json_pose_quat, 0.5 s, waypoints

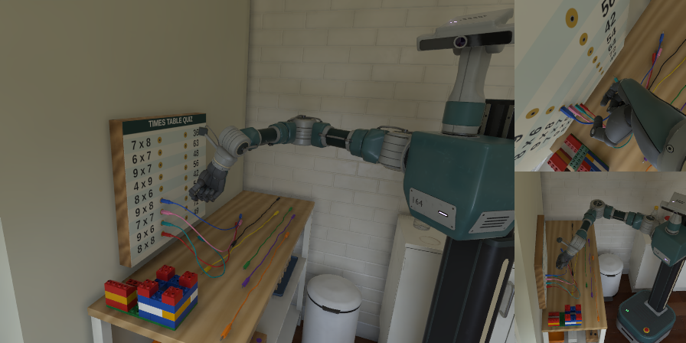R 644 -315 190, 67 33 -66, -18 -80 -58, 11, tips 17 29 106, 17 65 108, 7 44 74, -10 40 66, -22 39 59. Base. Camera 667 543 511, -24 -93 -26, -97 24 5
{"arm": {"position": [0.644, -0.315, 0.190], "rotation": [0.254, -0.891, 0.193, -0.323], "gripper": 0.011, "thumb": [0.017, 0.029, 0.106], "index": [0.017, 0.065, 0.108], "middle": [0.007, 0.044, 0.074], "ring": [-0.010, 0.040, 0.066], "little": [-0.022, 0.039, 0.059]}, "base": [0.000, 0.000, 0.000]}

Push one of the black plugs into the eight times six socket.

{"arm": {"position": [0.573, -0.354, 0.137], "rotation": [0.197, -0.943, -0.067, -0.261], "index": [0.018, 0.066, 0.108], "ring": [-0.010, 0.041, 0.066], "little": [-0.021, 0.040, 0.059]}}
